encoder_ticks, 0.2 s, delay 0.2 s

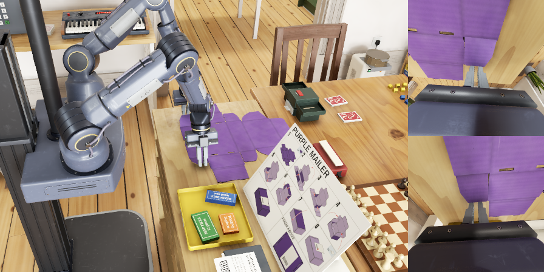R joints -19 63 1 97 -53 48 -25, 445 -89 793, 1 -30 -95, 100 2 0, 9. L joints -8 53 -10 106 -55 36 -37, 443 237 794, 0 30 -95, -100 -1 0, 7. Torso joints 536. Base. Camera 189 -1141 1764, 19 76 -62, 98 -21 3
1829,2760,2064,3157,1449,2599,1760,9,1951,2651,1930,3258,1417,2461,1626,7,536,0,0,2048

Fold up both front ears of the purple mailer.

1843,2757,2060,3168,1442,2572,1758,9,1975,2651,1933,3258,1413,2443,1607,9,536,0,0,2048
